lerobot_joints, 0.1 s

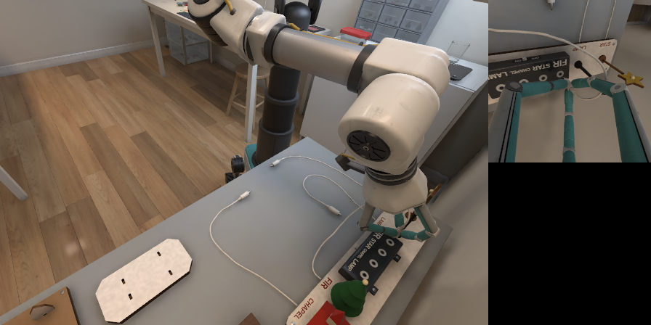R joints 51 16 -54 65 71 -71 -55, 682 6 79, 5 52 -85, 3 85 52, 6, tips 0 -10 197, 8 5 199, -8 3 199. Torso joints 480. Base. Camera 853 -349 473, -70 17 -70, 19 98 5
{"j1.pos": 50.8, "j2.pos": 16.1, "j3.pos": -53.6, "j4.pos": 65.3, "j5.pos": 70.9, "j6.pos": -71.3, "j7.pos": -55.5, "grip.pos": 4, "thumb_x.pos": 0.0, "thumb_y.pos": -10.0, "thumb_z.pos": 197.1, "index_x.pos": 8.1, "index_y.pos": 4.9, "index_z.pos": 198.9, "middle_x.pos": -8.4, "middle_y.pos": 3.4, "middle_z.pos": 198.7, "t1.pos": 480.4, "forward.pos": 0.0, "left.pos": 0.0, "turn_left.pos": 0.0}

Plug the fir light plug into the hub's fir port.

{"j1.pos": 51.1, "j2.pos": 15.5, "j3.pos": -53.7, "j4.pos": 64.0, "j5.pos": 70.7, "j6.pos": -70.8, "j7.pos": -56.1, "grip.pos": 12, "thumb_x.pos": 0.0, "thumb_y.pos": 6.8, "thumb_z.pos": 190.3, "index_x.pos": -18.8, "index_y.pos": -11.0, "index_z.pos": 185.0, "middle_x.pos": 18.0, "middle_y.pos": -10.0, "middle_z.pos": 185.7, "t1.pos": 480.4, "forward.pos": 0.2, "left.pos": 0.0, "turn_left.pos": 0.0}
